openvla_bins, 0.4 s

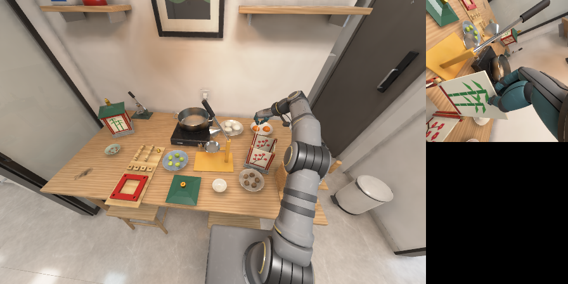R 248 -102 760, 6 42 90, -95 -24 18, 0, tips 13 35 104, 20 44 105, 5 43 105. Base. Head 6 46. Camera 788, 0 -70 -72

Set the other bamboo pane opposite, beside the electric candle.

128 137 137 128 128 128 0 128 128 128 128 128 128 128 128 128 128 128 128 128 128
